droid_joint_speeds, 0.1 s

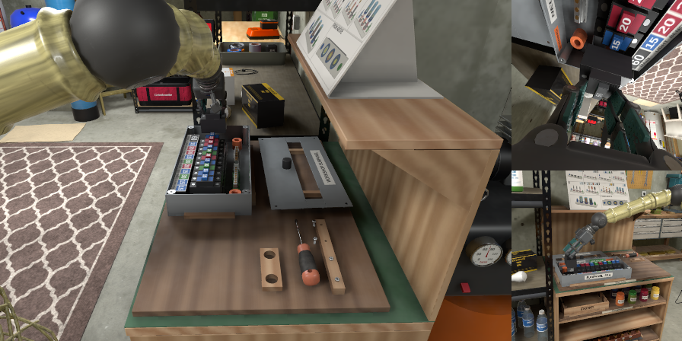R joints 112 23 63 96 -71 -27 1, 824 158 170, 29 64 -71, -91 42 0, 41. Torso joints 643. Camera 471 -844 558, 38 77 -50, 90 -44 1

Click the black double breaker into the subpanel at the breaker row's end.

[-0.02, -0.03, -0.08, 0.02, -0.06, 0.10, 0.05, 0.73, -0.001]
